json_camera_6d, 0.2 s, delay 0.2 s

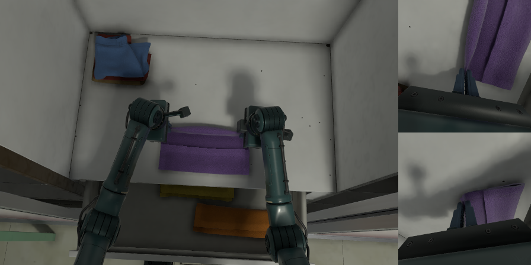R 133 2 1148, -19 17 97, -6 98 -18, 6. L -95 -14 1145, 18 17 97, -6 99 -16, 4. Base. Camera 1916, 1 -27 -96
{"right": {"position": [0.133, 0.002, 1.148], "rotation": [0.979, 0.095, 0.179, -0.062, 0.982, -0.181], "gripper": 0.006}, "left": {"position": [-0.095, -0.014, 1.145], "rotation": [0.982, 0.028, -0.189, -0.059, 0.985, -0.162], "gripper": 0.004}, "base": [0.000, 0.000, 0.000]}

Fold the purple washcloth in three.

{"right": {"position": [0.133, 0.017, 1.127], "rotation": [0.975, 0.065, 0.214, -0.059, 0.998, -0.036], "gripper": 0.008}, "left": {"position": [-0.095, 0.001, 1.123], "rotation": [0.974, 0.055, -0.221, -0.062, 0.998, -0.023], "gripper": 0.001}, "base": [0.000, 0.000, 0.000]}
